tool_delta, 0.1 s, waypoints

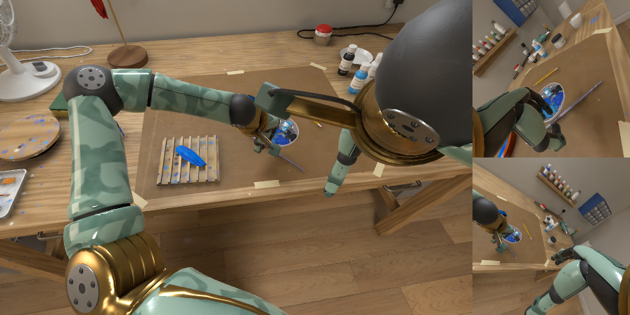R 135 231 165, 0 100 0, 60 0 80, 81, tips 13 -10 103, 18 89 104, 3 90 105. L 72 451 369, 0 100 0, -58 0 -81, 11, tips 14 -22 90, 15 -53 91, 5 -36 62. Camera 492, 0 81 59, 100 0 0

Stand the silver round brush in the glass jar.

R501500500500500500500 L522482511501501500496t500496499i500503499m500500498
